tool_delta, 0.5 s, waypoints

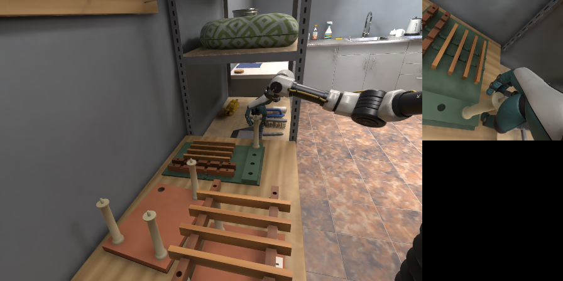R 166 430 931, 0 100 1, -85 0 52, 32, tips 15 22 124, 24 70 126, 6 69 126, -10 40 66, -21 39 60. Base. Camera 583, -4 47 88, 100 9 0

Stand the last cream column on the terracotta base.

R500500500500500500482t500508500i500488500m500488500r500500500l500500500 B500500500
